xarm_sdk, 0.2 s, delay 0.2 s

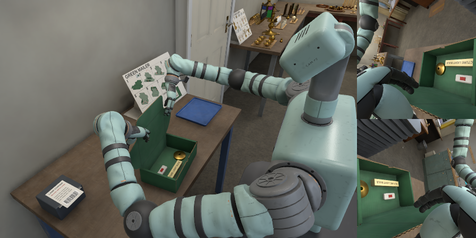R 584 -177 219, 28 24 -93, -59 81 3, 66, tips 12 0 105, 18 78 106, 3 80 106. L 558 77 219, 33 -18 -92, 42 91 -3, 66, tips 13 0 105, 18 -80 106, 4 -78 105. Base. Camera 105 578 804, 39 -71 -58, -88 -48 0
right.set_servo_cartesian([583.8, -177.5, 218.5, 178.0, 21.7, -144.4])
right.set_gripper_position(695)
right.move_thumb(12.4, 0.5, 104.6)
right.move_index(17.6, 78.3, 105.5)
right.move_middle(3.3, 79.6, 105.6)
left.set_servo_cartesian([557.9, 77.1, 218.9, -178.4, 22.3, 155.9])
left.set_gripper_position(701)
left.move_thumb(12.6, 0.2, 104.6)
left.move_index(17.6, -79.7, 105.7)
left.move_middle(3.7, -78.0, 105.2)
base.move(0.0, 0.0, 0.0)

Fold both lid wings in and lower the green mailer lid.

right.set_servo_cartesian([577.9, -175.2, 208.4, 171.9, 24.4, -162.2])
right.set_gripper_position(561)
right.move_thumb(12.4, 7.0, 104.6)
right.move_index(17.6, 71.8, 105.5)
right.move_middle(3.4, 72.2, 105.6)
left.set_servo_cartesian([553.6, 73.3, 208.9, -172.1, 24.9, 173.7])
left.set_gripper_position(440)
left.move_thumb(12.6, -8.0, 104.5)
left.move_index(17.6, -75.4, 105.7)
left.move_middle(3.8, -70.0, 105.2)
base.move(0.1, 0.0, 0.0)
